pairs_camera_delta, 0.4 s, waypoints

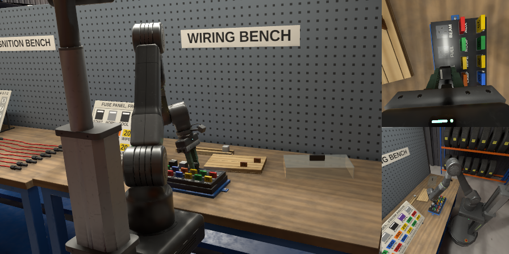R 14 155 1613, 27 95 15, -47 27 -84, 28. Base. Camera 659, -6 -96 -27

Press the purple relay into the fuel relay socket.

position x=+0 y=-7 z=-2 rotation rx=+0.0 ry=+0.0 rz=-0.2 grip=+12 | base forward=+0 left=+0 turn_left=+0.0
